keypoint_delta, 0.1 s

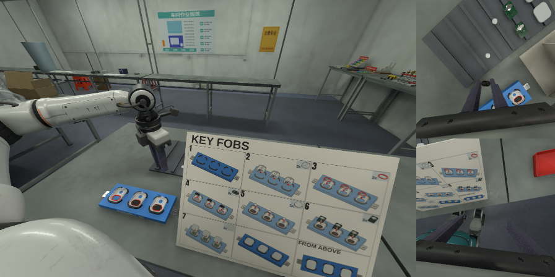R 292 190 2, 0 100 0, 85 0 -53, 128. L -174 379 371, 1 100 1, 73 0 -69, 27. Base. Camera 1262, 0 57 82, 100 0 0

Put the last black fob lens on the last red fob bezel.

R500500500500500500500500500 L453500464502500510495500484 B500500500
